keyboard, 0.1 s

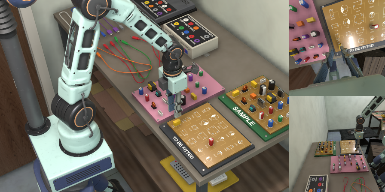R 17 1242 1249, 0 100 0, 51 0 -86, 29. Camera 1312, -5 68 73, 100 7 0

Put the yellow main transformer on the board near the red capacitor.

> a10 w25 z12
